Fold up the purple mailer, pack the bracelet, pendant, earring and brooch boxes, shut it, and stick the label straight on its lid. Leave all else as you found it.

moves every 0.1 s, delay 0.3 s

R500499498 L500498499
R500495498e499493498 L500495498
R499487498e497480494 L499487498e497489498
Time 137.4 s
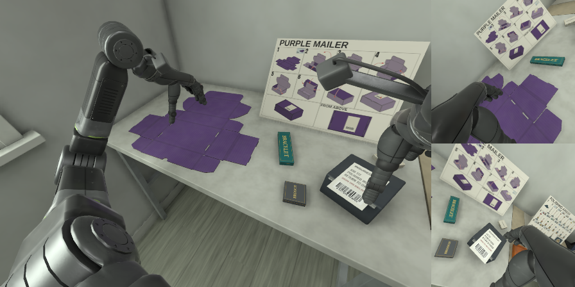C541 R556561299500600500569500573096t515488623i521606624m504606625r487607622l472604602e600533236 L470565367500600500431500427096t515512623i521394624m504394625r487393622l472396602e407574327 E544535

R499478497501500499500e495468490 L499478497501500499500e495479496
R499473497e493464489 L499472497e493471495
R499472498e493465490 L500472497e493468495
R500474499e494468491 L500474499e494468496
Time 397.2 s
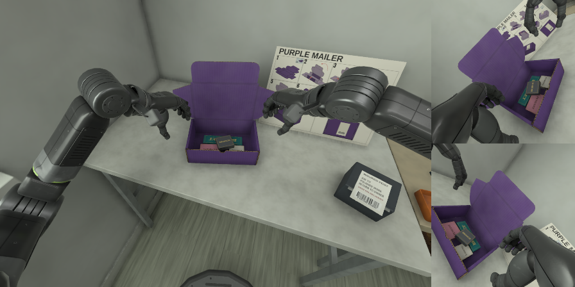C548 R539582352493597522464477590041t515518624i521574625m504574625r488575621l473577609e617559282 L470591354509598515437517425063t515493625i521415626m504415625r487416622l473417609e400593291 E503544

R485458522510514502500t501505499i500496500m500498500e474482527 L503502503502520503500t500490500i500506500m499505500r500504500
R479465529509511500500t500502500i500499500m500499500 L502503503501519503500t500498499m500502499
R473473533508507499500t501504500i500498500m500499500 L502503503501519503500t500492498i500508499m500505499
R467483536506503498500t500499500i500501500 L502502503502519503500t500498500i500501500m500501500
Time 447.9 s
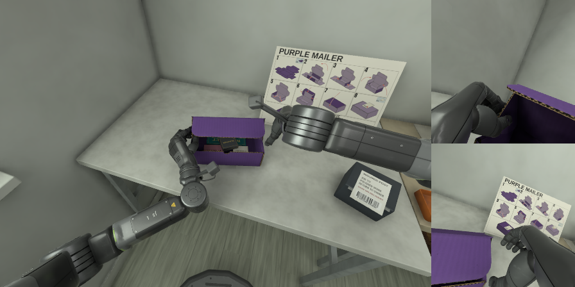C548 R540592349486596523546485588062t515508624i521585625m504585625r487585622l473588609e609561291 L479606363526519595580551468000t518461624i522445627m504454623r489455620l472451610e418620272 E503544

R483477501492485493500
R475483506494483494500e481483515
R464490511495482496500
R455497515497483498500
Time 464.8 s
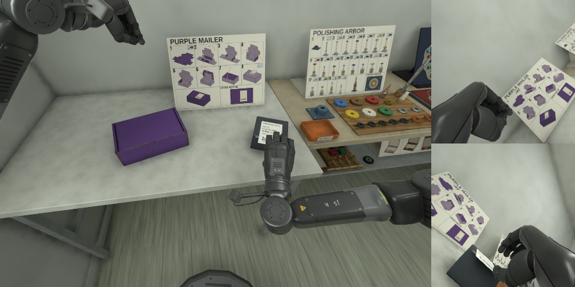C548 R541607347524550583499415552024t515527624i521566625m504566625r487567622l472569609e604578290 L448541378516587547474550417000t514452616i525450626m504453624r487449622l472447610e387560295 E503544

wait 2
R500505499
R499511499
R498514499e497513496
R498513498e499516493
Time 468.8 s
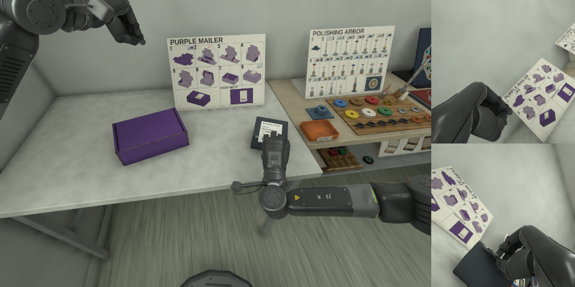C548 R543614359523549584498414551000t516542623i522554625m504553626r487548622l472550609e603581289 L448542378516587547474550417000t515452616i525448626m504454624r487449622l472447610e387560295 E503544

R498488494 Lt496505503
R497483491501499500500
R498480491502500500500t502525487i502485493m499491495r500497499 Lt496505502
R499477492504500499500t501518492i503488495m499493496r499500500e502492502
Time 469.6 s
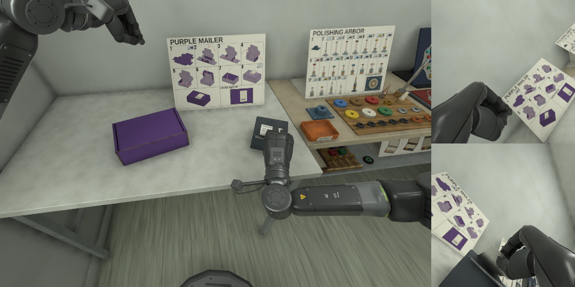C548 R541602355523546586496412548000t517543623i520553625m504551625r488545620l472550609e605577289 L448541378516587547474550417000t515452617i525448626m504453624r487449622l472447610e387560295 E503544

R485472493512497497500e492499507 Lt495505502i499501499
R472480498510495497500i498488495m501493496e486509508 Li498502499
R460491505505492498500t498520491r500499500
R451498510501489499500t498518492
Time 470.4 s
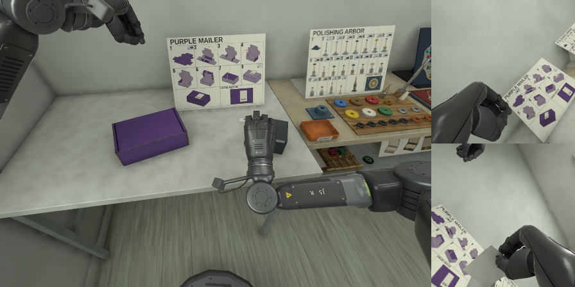C548 R519587356511528595486405529000t517543623i522553625m504551625r488545621l472550609e594579296 L448542378516587547474550417000t515454617i524447626m504454624r487449622l472447610e387560295 E503544

R449499511499488499500t500527486e468498514 Lt501503502m500499500
R449500512499488499500e468498512 Lt502505502i499501500
R449500512500488499500t499526486i497483491e467497511 Lt503491498i498508497m500503498
R449498512500488499500e466496510 Lt504477493i497514494m501507497
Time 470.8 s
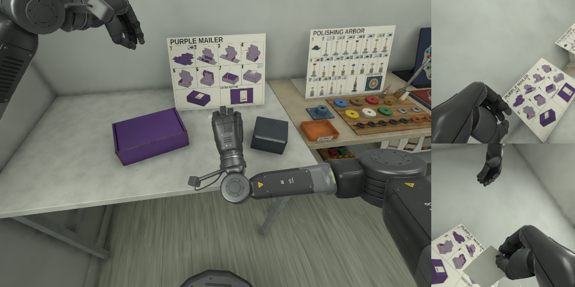C548 R496588361495529596479406527000t517543623i522553625m505552625r488545620l472550609e580578303 L448541378516587547474550417004t510468621i523448626m504450625r487449622l472447610e387560295 E503544

R448499512499488499500e465496508 Lt505469487i497517491m501508495
R448499512499488499500i495485493e464495506 Lt504480491i499511494m501505497
R449499512499488499500e463495505 Lt503490496i499506497m500503498
R450500511499488499500i498483492m500488494e463497503 Lt503499500i502502500m500501500
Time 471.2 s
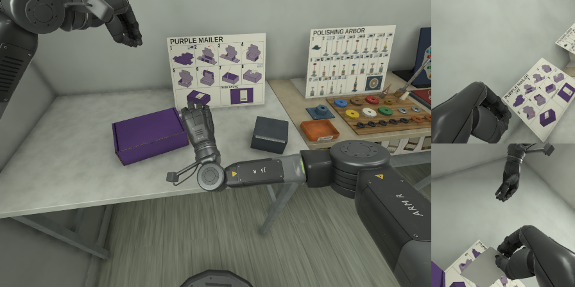C548 R473588366480529594474407524000t517543623i525552625m505553626r488544620l472550609e566577307 L448541378516587547474550417000t512458619i521455624m504453624r487449622l472447610e387559294 E503544

R452499511500489499500t503525487i503480490e465507498 Lt502507502i504498501m499499500
R462500509500491500500e471516493 Lt501509503i502495502m500498501
R475505506499494500500e480519491 Lt500505503
R487506503t501525487i499482491m499488493e488514493 Lt501502502
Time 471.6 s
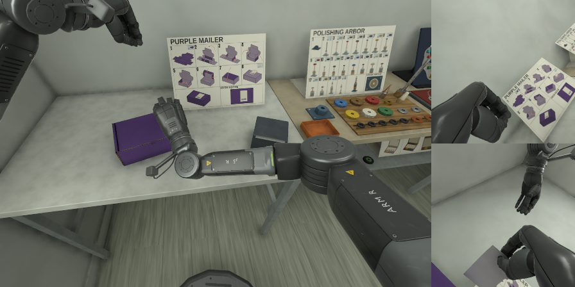C548 R451588371466530589468407519000t515544622i519553625m505552626r488544620l472550609e551577308 L449541378516587547474550417000t513460620i521453625m504451625r487449622l472447610e387560294 E503544

R496503501500498500500e495507497 Li500499500
R500500499t501522489i499484492r500501500 Lt501499501i499500500
Rt499515493i498487494m503491495r500501501 Li499500500
Lt501498501
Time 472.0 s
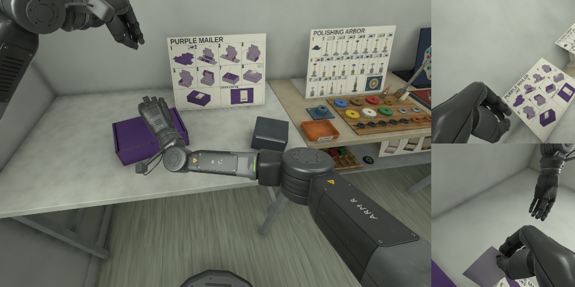C548 R443590373461531587467407518000t515544623i522553625m501552626r488544620l472550609e545582305 L449541378516587547474550417001t513466623i522449626m504450625r487449622l472447610e388559295 E503544

Lt501497500
Rt499516493 Lt501496501i500501500
R501502501499500502500 L499503499499501501500t501496500
R500508503497500507500e493515492 L495512499498504501500t501496500
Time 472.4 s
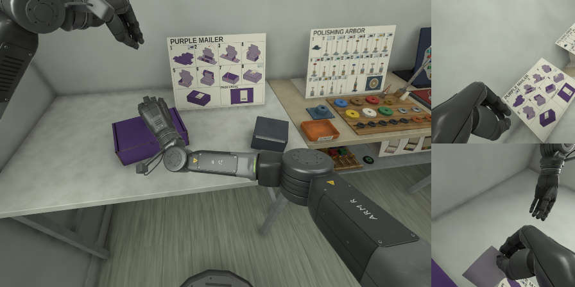C548 R443590373460531586467407518000t515543623i520553625m503552625r488545621l472550609e545582305 L449541378516587547474550417000t514464624i521449626m504450625r487449622l472447610e387559295 E503544

R499512504497499508500e490520489 L489523500497508502500t501494498i499504498m500502499
R499514502497499507500t499518492i500486493e491515491 L483533501496511504500t502482493i498511496m501505498
R501511500t499516493i500487494 L480540501495514505500t503479491i498512495m501506497
R502511497499500502500 L479546501493515505500t502489496i500508497m500503499
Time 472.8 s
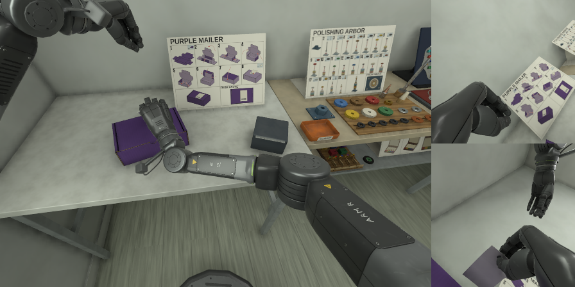C548 R443594374458531585473406521000t515543623i520553625m503552625r488545621l472550609e543587302 L446547378517588544468547418000t515460624i521449626m504450625r487449622l472447610e385561292 E503544

R504510496 L478547501493516505500t501499499i501503499m499500500
R504510493 L478547501493516505500t501500499i501502499
R504510492 L477548501493516506500
R504509492 L478548501494516506500
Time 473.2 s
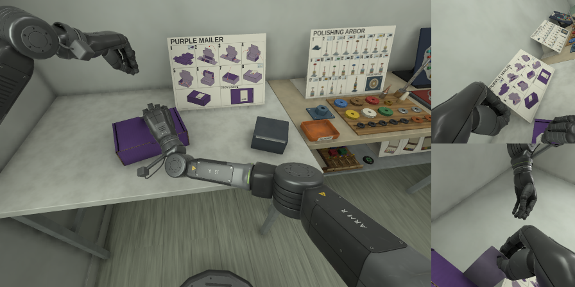C548 R443599374456531584477405523000t515543623i519553625m503552625r488545621l472550609e543590301 L437566378519593532448537423000t514458623i521449626m504451625r487449622l472447610e381567286 E503544

R504510493 L479547501494516505500
R503510494 L480544501494515505500
R503509495e499509494 L483537500495512505500
R503509495t498515494e499511492 L487529500496509504500
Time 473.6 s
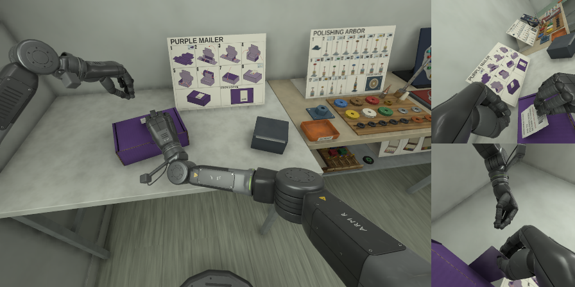C548 R444604371456531584477405523000t515543623i519553625m503552625r488545621l472550609e544593299 L428586379518597519429526434000t514459623i521449625m504451625r487449622l472447610e382572285 E503544

R503507496e499509494 L492518499497506503500t501498500
hold
hold
L501498499
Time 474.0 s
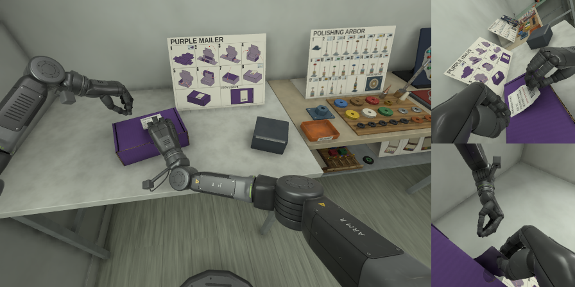C548 R445608369456531584477405523000t514543623i519553625m503552625r488545621l472550609e544597297 L422600379515598510420518443000t514459623i521449625m504451625r487449622l472447610e385574288 E503544

hold
L502499500
L508502503i499503499
L516506506
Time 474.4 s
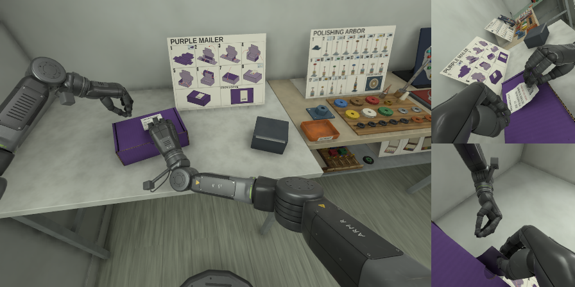C548 R445608369456531584477405523000t514543623i519553625m503552625r488545621l472550609e544597297 L421600379514598510419517444000t514459623i521449625m504451625r487449622l472447610e386574288 E503544

L521508508
L524509509t501497500i500503499
L524510509
R501499498 L523510509
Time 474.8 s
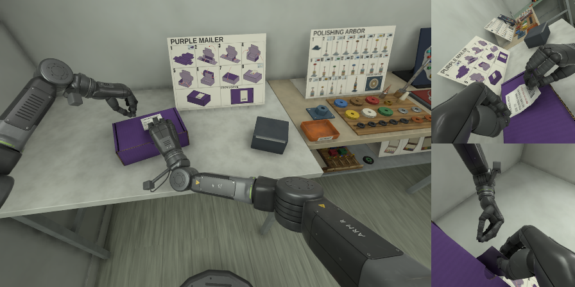C548 R445608369456531584477405523000t514543623i519553625m503552625r488545621l472550609e544597297 L427602381514598510419517444000t514459623i521449625m504451625r487449622l472447610e389575291 E503544

L518509507
L514508505
L508508502t501498499i500503499
L504508500
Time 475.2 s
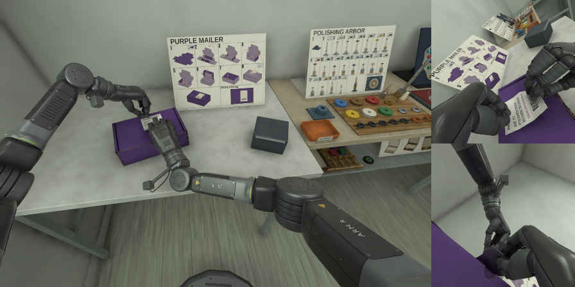C548 R445608369456531584477405523000t514543623i519553625m503552625r488545621l472550609e544597297 L435607385514598510419517444000t514459624i521449626m504451625r487449622l472447610e394577295 E503544

L501507499
L501506499
L501505499t501493497i499505498m501502499
Lt501491497i499506498
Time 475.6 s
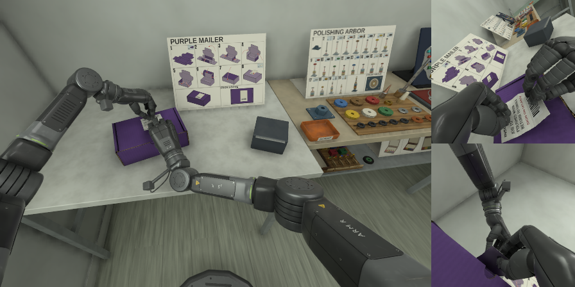C548 R445608369456531584477405523000t514543623i519553625m503552625r488545621l472550609e544597297 L437611386514598510419517444000t515459624i522449626m504451625r487449622l472447610e395579295 E503544

Lt503480491i499513495m501506497
Lt504471484i498519491m501508495
hold
Rt498508497i500493497m501495497 Li496517491
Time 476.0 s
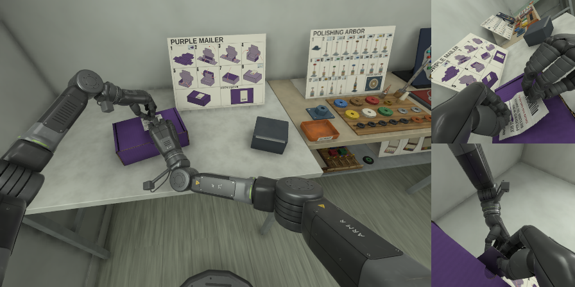C548 R445608369456531584477405523000t514543623i519553625m503552625r488545621l472550609e544597297 L437611387514598510419518444000t515456623i523450626m504451625r487449622l472447610e396579296 E503544

Rt499500500i500499500m500499500 Lt505474486i498518491
Rt500499500i500501500m500501500r500501500l500501500
Rt500498500i500502500m500502500r500502500l500502500
Rt500498500i500502500m500502500r500503500l500503500
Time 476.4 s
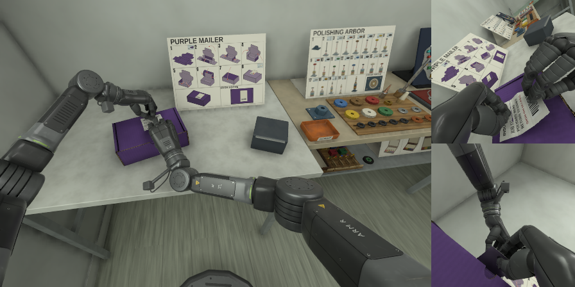C548 R445608369456531584477405523000t514542623i519554625m503552626r488545621l472550609e544597297 L437611387514598510419518444000t515453621i521449626m506452624r487449622l472447610e396579296 E503544

Rt500497500i500503500m500503500r500504500l500504500
Rt500489500i500509500m500511499r500514501l500509500
Rt500481501i501514501m500515500r500517501l499517500 Lt503481490i499515493m499505498
Rt500477500i501514500m501513499r500519501l500519500 Lt502490495i500510496m498502500
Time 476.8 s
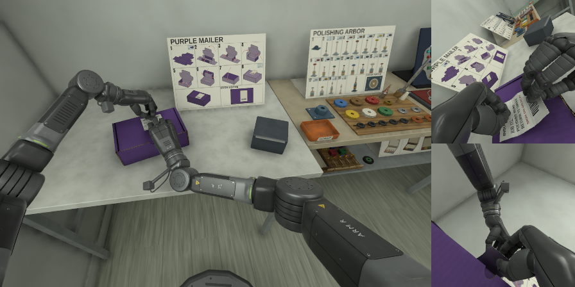C548 R445608369456531584477405523001t515540623i519556625m503555626r488549621l473553609e544597297 L437611387514598510419518444000t514453622i521449626m506452624r487449622l472447610e396579296 E503544

Rt500480500i501508500m501509500r500511500 Lt501498498i501505498m498500500
Rt499482500r500508500 Lt500505501i501501500m499498502
Rt499483500l500502500
Rt499484500 Lt500503500
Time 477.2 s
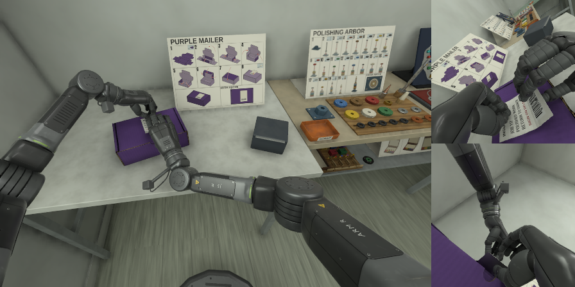C548 R445607370456530585477405522031t516524623i520571625m504570625r488569622l472573609e544597297 L437611387514598510419518444000t514454621i522449626m504452624r487449622l472447610e396579296 E503544

Rt499484500 Lt501491496i498508497m500501500
R502506499 Lt503478489i498515493m500504497
R502505500 Lt504473485i497517491m501506496
Ri501501500 L499502499t504475487i495514493m501506497
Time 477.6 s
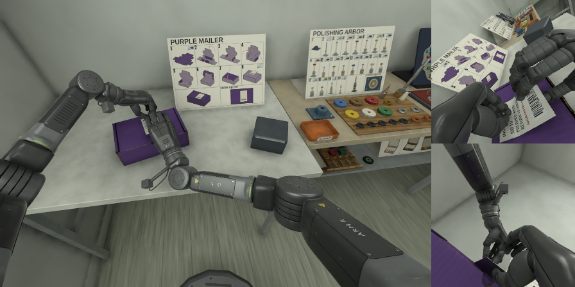C548 R445606370456531584477405523037t515520623i520572625m504572625r488573622l473575609e544596298 L437611387515598510419518444000t514457621i522449626m504452624r487449622l472447610e396579296 E503544

R502504500t499486501 Lt504484492i496508496
R502503500 Li498512494
R502502500 Lt507486492
R501501501t500490500 Lt507485492i500513493
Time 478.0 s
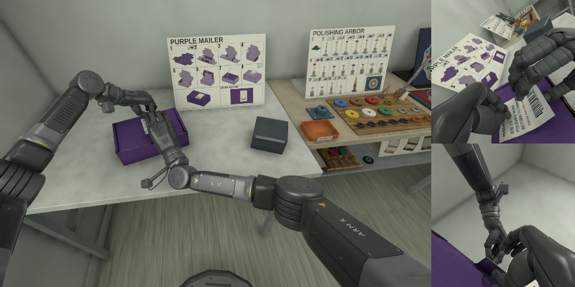C548 R444606370456531584477405523039t515518624i521573625m504572625r488573622l473575609e544596298 L437612387514598510419518444000t512445617i518454623m502452623r487449622l472447610e395579296 E503544

R501500500t500492500 Lt505489494i499510494m502505497
R501500500t499493500 Lt503497499i500505496m502503499
R501499500t499495500 Lt502505503i501501498m501501500
R501498500t499496500 Lt500513506i501496501m501499501
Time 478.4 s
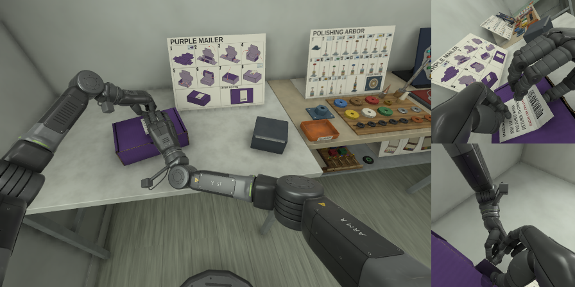C548 R444605370456531584477405523043t515515625i521573625m504572625r488573622l473575609e544596298 L437611387514598510419518444000t513444617i521455623m503452623r487449622l472447610e395579296 E503544

R501498500t499498500 Lt499515506i500495502m500499501
R501497501t499500500 Lt498514506i501496503
R500497501t499502500 Lt498514505
R500496500t499503500 Li502497502m500499502
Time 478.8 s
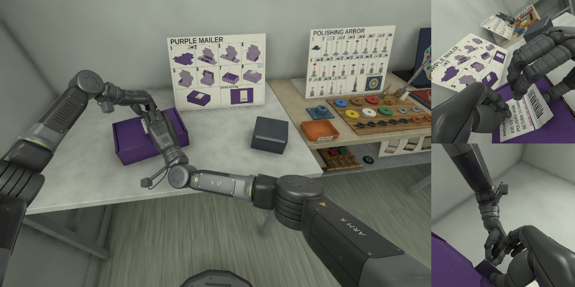C548 R444605370456531584477405523044t515513625i521573625m504572625r488573622l473575609e544596298 L437611387514598511419518444000t514445618i522453622m504452624r487449622l472447610e395579296 E503544

R500496500t499504500 Lt497514504
R502496497t499505500
R504496492t499505500 Li502497502
R506496489t499507499 Lt496513504i502496502
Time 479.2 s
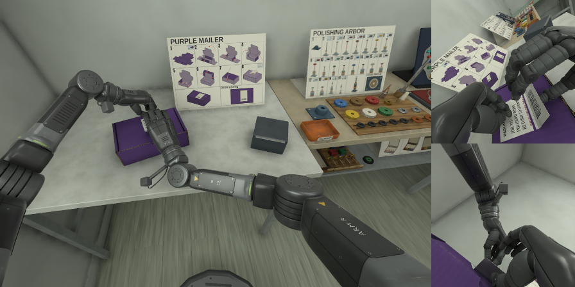C548 R444604370456531584477405523043t515514625i521573625m504572625r488573622l473575609e544596298 L437611387514598511419518444000t514446618i524453624m504453624r487449622l472447610e395579295 E503544

R508494489t500508499
R512491494t500509499
R518488503 Lt495512504i502496501m499496502
R525484513t500501500 Lt495512503
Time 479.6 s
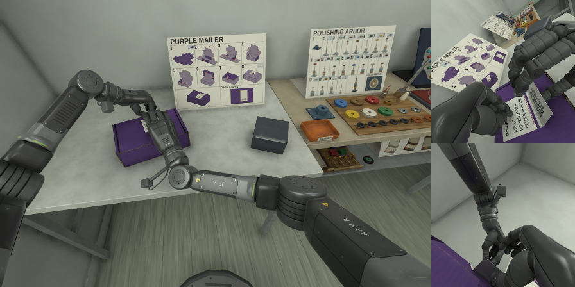C548 R446603368456531585477405523040t515517625i521573625m504572625r488573622l473575609e547597297 L437611386515598510419518444000t515448618i524453625m504454624r487449622l472447610e395579295 E503544

R533479519499500500500t500499500e529485509
R543477518497501499500e538483508
R549481511494502499500e546485504 Lt494512504i502496502
R553488500492503498500e550488499
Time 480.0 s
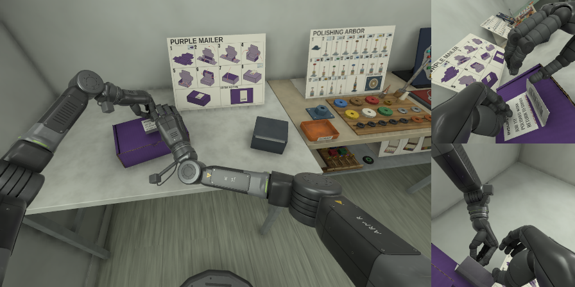C548 R456597372457531584477405523036t515522624i521573625m504572625r488573622l473575609e556594300 L437611386515598510419518444000t514448617i525452624m503454623r487449622l472447610e395579296 E503544

R554493491489504497500e552487494 Le499498500
R554496486487504496500e552484491
R554497485487504496500e550481489
R554499485487504496500e548478487
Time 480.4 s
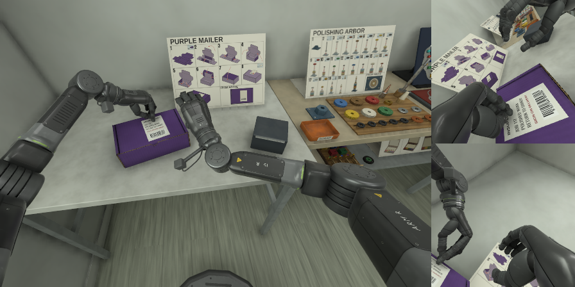C548 R477592373461542582475410535036t515521624i521573625m504573625r488573622l473575609e577588300 L437611386515598510419518444000t514449617i526450625m504454623r487449622l472447610e395579295 E503544

R554499485487504496500e546475484
R554499485487505496500e544474481
R554499485487505496500e542472478
R554499485486505496500e540471475 Lt494511503
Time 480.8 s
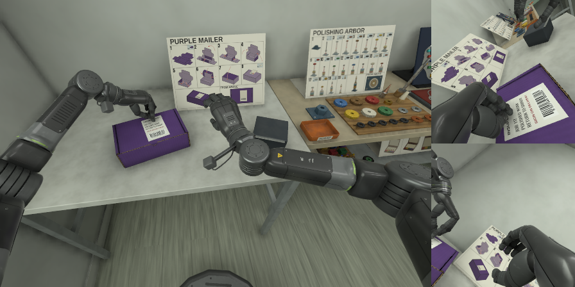C548 R499592367468559574473419552036t515521624i521573625m504573625r488573622l473575609e597579294 L437611386515598510419518444000t514449617i526450626m503454623r487449622l472447610e394579295 E503544

R553499486486504497500e537471473
R554499486486504496500e534471470
R553499486487504496500e532471467
R553498485487504496500
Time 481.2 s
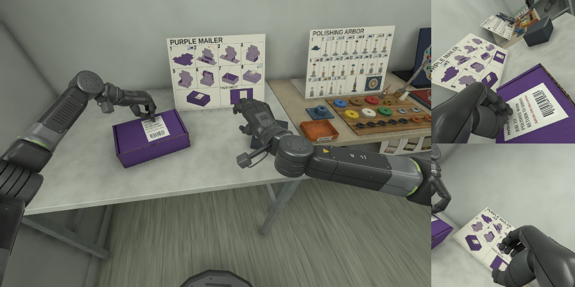C548 R522593361476574563473432569036t515521624i521573625m504573625r488573622l473575609e614568284 L437611387514598510419518444000t514450617i526450626m504454623r487449622l472447610e394579296 E503544

R554499485486505496500
R553499486486505496500
R552499486487504496500 Li500499500
R551499486487504497500
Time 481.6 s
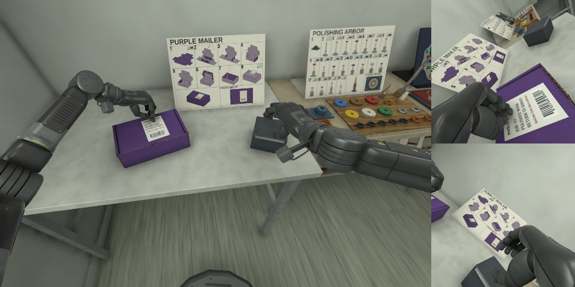C548 R545593354485586549475448582036t515521624i521573625m504573625r488573622l473575609e626557269 L437611387514598510419518444000t514451617i526450626m503454623r487449622l472447610e394579296 E503544

R550499487487504497500
R542499489489503497500
R532500491492503497500
R520500493494502498500
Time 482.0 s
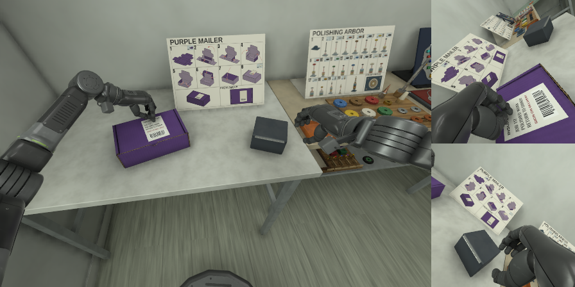C548 R567593349491594533478465591036t515521624i521573625m504573625r488573622l473575609e632551255 L437611387514598510419518444000t515451617i526449626m503454623r487449622l472447610e394579296 E503544

R509499497
Li500500499
Li500501500m500496502
hold
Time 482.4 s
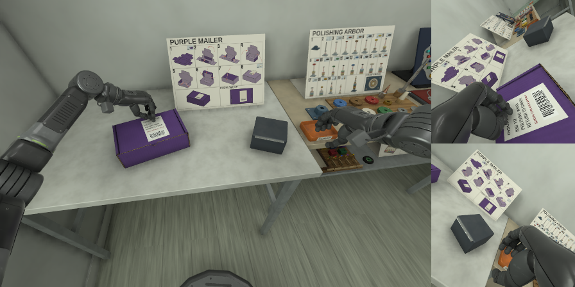C548 R577594346494597525480474594036t515521624i521573625m504573625r488573622l473575609e634550249 L437611387514598510419518444000t515452617i526449626m503454623r487449622l472447610e394579296 E503544

Li499501500
hold
Lt494508503
R498499500
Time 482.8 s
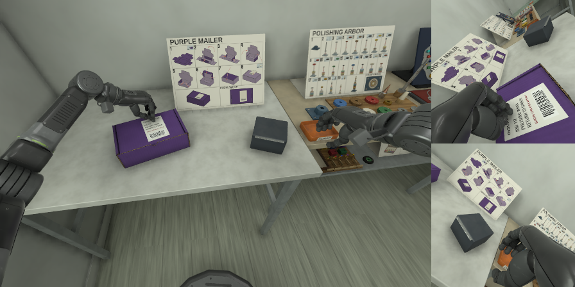C548 R577594346495597525480474594036t515521624i521573625m504573625r488573622l473575609e634550249 L437611387514598510419518444000t515452617i526450626m504454623r487449622l472447610e394579296 E503544

Li499501500
hold
hold
L500496498
L501491495
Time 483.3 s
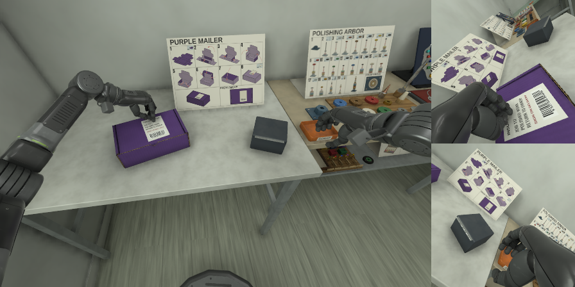C548 R576594346495597525479474594036t515521624i521573625m504573625r488573622l473575609e634550250 L437612387514598510419518444000t515452617i526449626m504454623r487449622l472447610e394579296 E503544

L504490489
L507493483
R500499498 L507498481
L507501483
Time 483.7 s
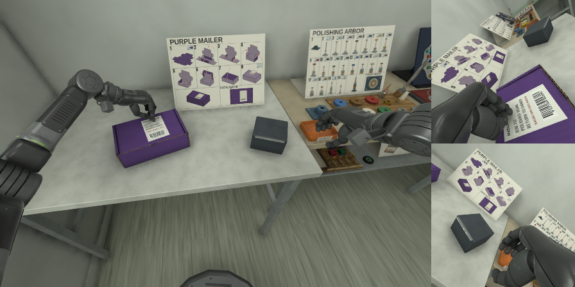C548 R576594346495597525479474594036t515521624i521573625m504573625r488573622l473575609e634550249 L437610385514599510419517444000t515453617i526449626m504454623r487449622l472447610e393578294 E503544

L504504489
L502506494
hold
L501499497
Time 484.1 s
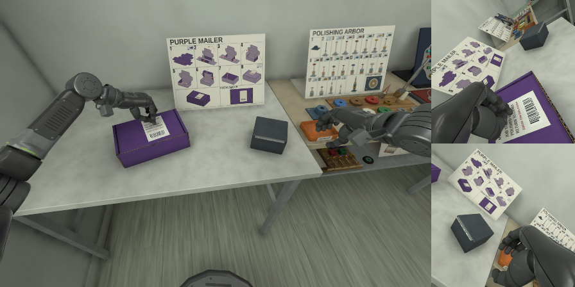C548 R576594346495597525479474594036t515521624i521573625m504573625r488573622l473575609e634550249 L440609379514599510419517444000t515453617i526449626m504454623r487449622l472447610e389580290 E503544

L502494494
L504491490
L506493484i499502499
L508498481
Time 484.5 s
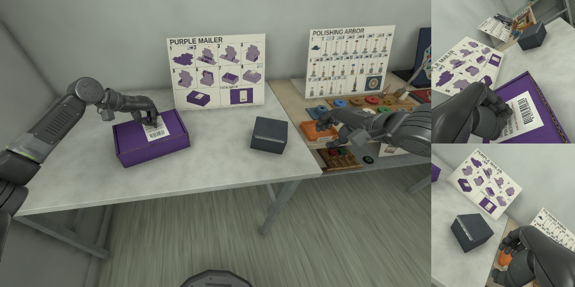C548 R576594346495597525479474594036t515521624i521573625m504573625r488573622l473575609e634550249 L441611377514599510419517444000t515453617i526449626m504454623r487449622l472447610e388580289 E503544

L506503484
L504505490i500501500
L502507495
L500507498
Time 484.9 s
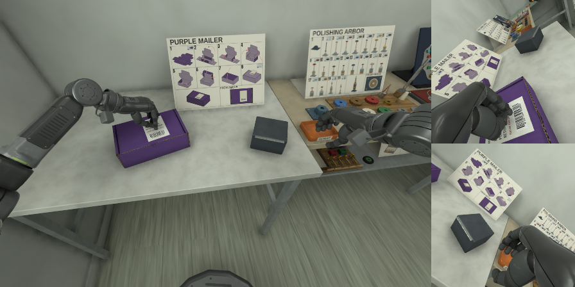C548 R576594346495597525479474594036t515521624i521573625m504573625r488573622l473575609e634550249 L444609371514598510419517444000t515453617i525450625m504454624r487449622l472447610e385581285 E503544

L500505499m499496502
hold
Li499502499
hold
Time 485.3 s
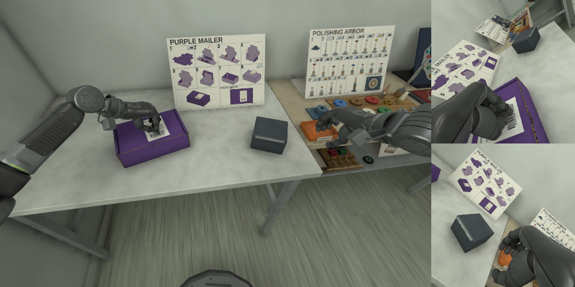C548 R576594346495597525480474594036t515521624i521573625m504573625r488573622l473575609e634550249 L444612370514598510419517444000t515453618i526449626m504454623r487449622l472447610e385582284 E503544

hold
L499492500t494508502i499500500m499494502r500498500l500498500
L498484500t494516503i500493501m499487503r500492500l499494500
L496478499500499500500t494525503i500482501m499482502r500480501l499486500
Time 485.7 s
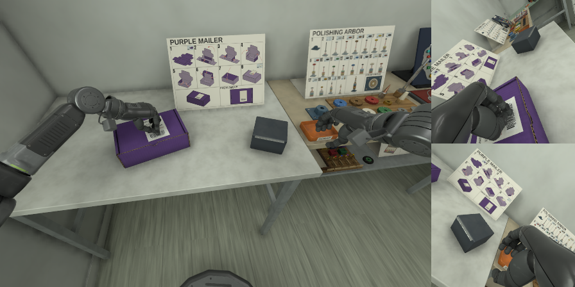C548 R576594346495597525479474594036t515521624i521573625m504573625r488573622l473575609e634550250 L444612370514598510419517444000t515453618i526450625m504454623r487449622l472447610e385582285 E503544

L491479495500497500500t499522502i499480500m500481501r500484500l500482500e490488496
Re501496499 L480484488500493500500t502513502m501486500r501492499l501486500
L469490481500488500500i498493500r500495499l501492499
L459493475500485500500t502501502i498497500r500496500
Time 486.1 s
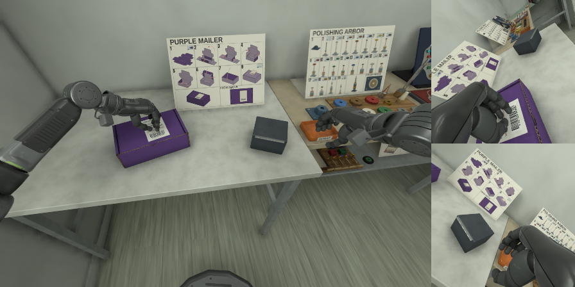C548 R576594346495597525479474594036t515521624i521573625m504573625r488573622l473575609e634550249 L443606369514599510420517443019t509472621i525438626m502438626r487435622l471437610e383579284 E503544

L454494473500483499500t502499501l500498500
L453494472500482499500t502499501l500499500
L453494471500482500500
L453494471500482500500t501499501i499500500
